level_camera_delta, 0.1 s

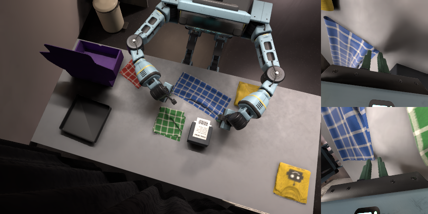R 8 1313 507, 31 89 33, -45 44 -78, 18. L 294 1311 338, -23 92 31, -32 23 -92, 19. Base. Camera 2142, -4 95 30, 100 4 0

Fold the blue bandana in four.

R499496500498499501500 L500496500499499499500 B500500500
